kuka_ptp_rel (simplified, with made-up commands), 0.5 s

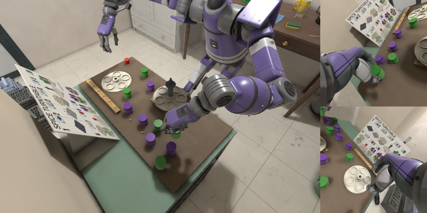R joints 147 75 -99 112 90 -65 18, 523 -287 203, 0 0 -100, 93 36 0, 50, tips 15 14 124, 24 79 125, 7 79 126, -10 41 66. L joints 94 49 -40 92 73 -79 -6, 608 240 135, 0 1 -100, -82 58 0, 34, tips 15 -22 124, 24 -70 125, 6 -71 125, -10 -41 57. Torso joints 309. Base. Camera 845 431 652, -41 -47 -79, -73 68 -3

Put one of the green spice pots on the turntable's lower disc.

R: GRIP(49.8)
L: PTP_REL {A1 -4.00, A2 -0.03, A3 -0.91, A4 20.85, A5 -2.05, A6 -2.20, A7 13.04}
L: GRIP(18.6)
